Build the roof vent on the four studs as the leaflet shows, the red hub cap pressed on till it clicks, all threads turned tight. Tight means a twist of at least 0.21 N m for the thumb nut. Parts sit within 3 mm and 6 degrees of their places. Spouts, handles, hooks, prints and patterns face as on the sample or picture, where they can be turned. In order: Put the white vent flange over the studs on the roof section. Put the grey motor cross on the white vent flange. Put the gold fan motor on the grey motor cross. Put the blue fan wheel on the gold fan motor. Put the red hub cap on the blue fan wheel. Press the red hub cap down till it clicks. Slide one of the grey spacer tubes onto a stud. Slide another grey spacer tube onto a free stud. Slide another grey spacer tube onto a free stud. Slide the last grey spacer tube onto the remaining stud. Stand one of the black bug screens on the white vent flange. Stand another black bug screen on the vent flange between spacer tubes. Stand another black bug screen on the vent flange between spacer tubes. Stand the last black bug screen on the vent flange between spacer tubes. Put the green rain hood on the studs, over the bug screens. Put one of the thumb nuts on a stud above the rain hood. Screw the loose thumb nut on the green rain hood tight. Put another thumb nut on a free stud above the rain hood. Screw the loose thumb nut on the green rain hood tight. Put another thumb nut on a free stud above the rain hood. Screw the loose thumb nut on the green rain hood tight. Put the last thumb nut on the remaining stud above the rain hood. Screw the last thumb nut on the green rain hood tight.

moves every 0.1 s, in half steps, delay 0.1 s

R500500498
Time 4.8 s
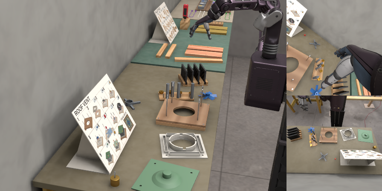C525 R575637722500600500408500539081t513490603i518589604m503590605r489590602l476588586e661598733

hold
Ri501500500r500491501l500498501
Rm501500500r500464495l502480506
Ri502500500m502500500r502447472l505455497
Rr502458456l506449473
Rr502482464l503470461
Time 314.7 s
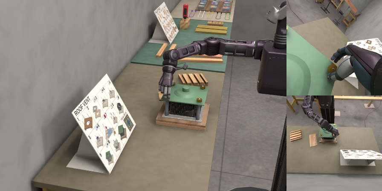C525 R535699673500600500475500403036t509513605i520561605m505562605r492534555l482533550e593652733

R493500532t501501500
R463500534
R445500521
R436500508
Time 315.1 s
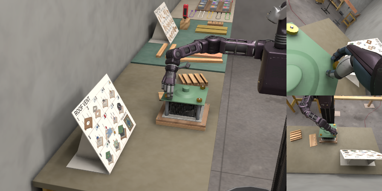C525 R536699678500600499475499403034t513517605i520562605m506566606r492534555l482533550e594653737

R452502491i499497500m499494499
R478500475i498495500m500498500
R512498464i499499500
R539496463m500501500e502486540
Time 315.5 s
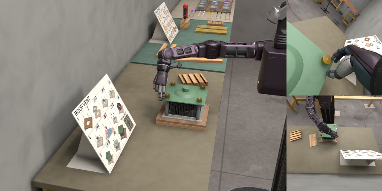C525 R526700677501600499475500403032t513517605i520562605m505561605r492534555l482533550e592655722

R555498479
R564500492
R554500506t507505500
R530498522t504505500
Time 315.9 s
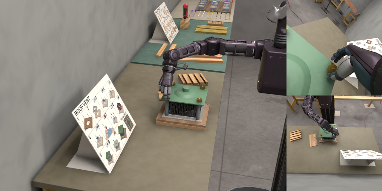C525 R535699673500600500475500403036t510513605i520562605m505562605r492534555l482533550e593652733

R491498532t501502500
R463500532
R444500519t499500500
R439502510m499495499
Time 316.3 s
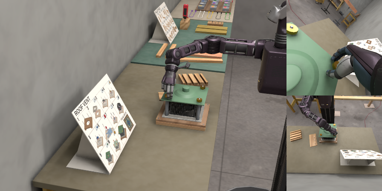C525 R535699678500600499475499403034t513518605i520562605m506566606r492534555l482533550e594653737

R456502505m499495499
Ri499496500
R500498498i500499500m500500501
Rm500501500
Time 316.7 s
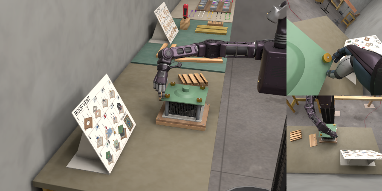C525 R527700679500600500475500403032t512517605i520562605m505561605r492534555l482533550e592654725

hold
R501500492
R497500478
R505498467
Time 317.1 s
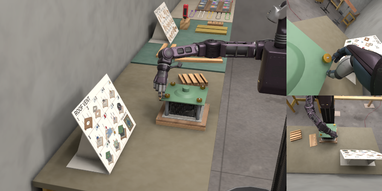C525 R527699679500600500475500403032t512517605i520561605m505562605r492534555l482533550e592654725

R526498461e501490520
R548498472
R563500488
R562498498t507502500
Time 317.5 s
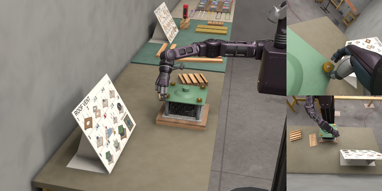C525 R530699673500600500475500403034t506515604i520562605m505562605r492534555l482533550e592653727

R542498511t509506500
R510498527t503503500
R475502534t500501500
R452500528
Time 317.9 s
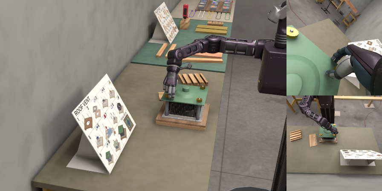C525 R538699675500600500475500403032t514517604i520562605m505562605r492534555l482533550e594651738

R440500516t499499500m500498500
R445500501m499494499
R465500483i499495499m500497500
R495500466m500499500
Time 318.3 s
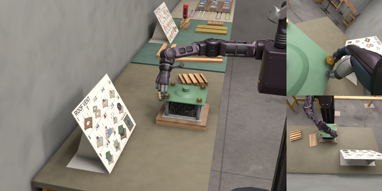C525 R528699679500600499475500403033t513517604i520563606m505562605r492534555l482533550e592654727

R524498462e500490514
R548498470i500501500
R561498486
R561500498t506503500
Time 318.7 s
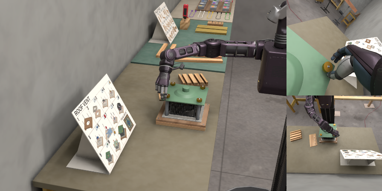C525 R530699673500600500475500403035t508514604i520561605m505561605r492534555l482533550e592653727

R545498513t507507500
R513498528t502503500
R477500534t500501500
R451500526
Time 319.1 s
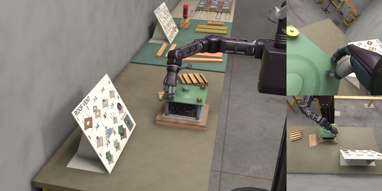C525 R538699676500600500475500403032t514517604i520562605m505561605r492534555l482533550e594651738

R437500514
R443502499m499494499
R465502483i499495500
R495498468
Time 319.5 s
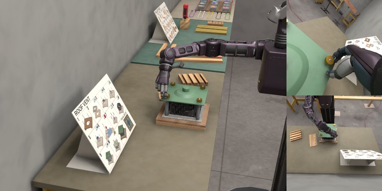C525 R528699679500600499475500403033t513517604i520564605m505562605r492534555l482533550e592654727

R527498463i500499500m500501500
R548498470m500501500
R561498486
R561498498
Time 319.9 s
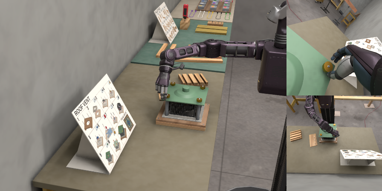C525 R530699673500600500475500403034t508515604i520561605m505562605r492534555l482533550e592654727

R544498511t507506500
R512500526t502502500
R477500534
R452500528t499500500
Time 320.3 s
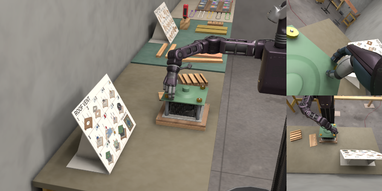C525 R538699676499600500475500403032t514517605i520561605m505562605r492534555l482533550e594653738

R437500514e484498428
R443502499m499493499
R463500484
R495498468m500499500
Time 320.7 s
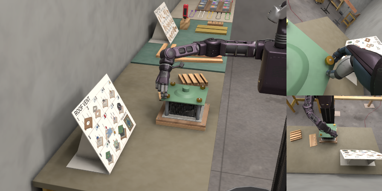C525 R528699679500600500475500403033t513517605i520563605m505562605r492534555l482533550e592653727

R527496463
R548496470m500501500
R563500486
R561500498t506503500
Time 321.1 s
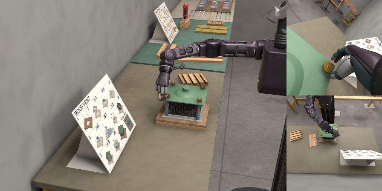C525 R530699673500600500475500403035t507514604i520561605m505561605r492534555l482533550e592653727

R543498513t507506500e512484553
R510498527t502503500
R477500532t500501500
R453500526t499500500
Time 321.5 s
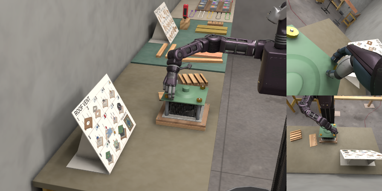C525 R538699676500600500475500403032t513517605i520561605m505562605r492534555l482533550e594650738

R439500514
R445502501m499494499
R463502484
R495500468m500499500
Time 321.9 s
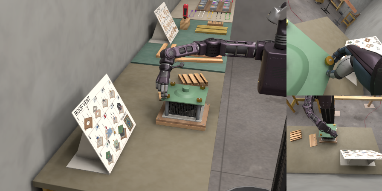C525 R528699679500600500475500403033t513518605i520563605m505562605r492534555l482533550e592654727

R526498461
R548498470
R561498486e509480571
R561498498t506503500
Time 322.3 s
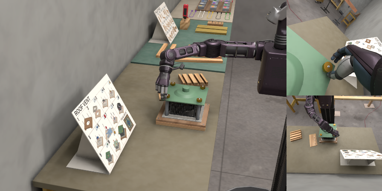C525 R530699673500600500475500403034t507515604i520561605m505561605r492534555l482533550e592653727

R543498513t508506500
R510500527t503503500
R477500534t500501500
R453500526t499500500
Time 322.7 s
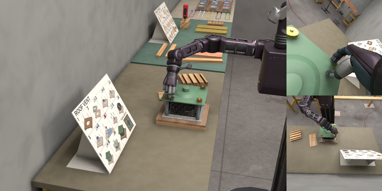C525 R538699676499600500475500403032t514517604i520561605m505561605r492534555l482533550e594651738

R439500514
R443502501
R465502483
R495500468
